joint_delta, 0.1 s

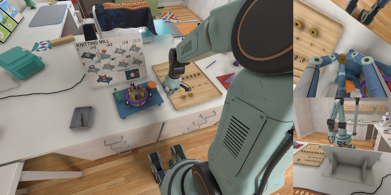R joints 8 9 118 2 42 -99, 381 -53 105, 0 0 -100, 1 100 0, 21, tips 0 -18 147, 16 10 147, -16 9 146. Torso joints 154. Camera 50 189 642, 53 -16 -83, -30 -96 0

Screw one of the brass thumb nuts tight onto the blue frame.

R442477467484560589485t500511495i485490492m513493494
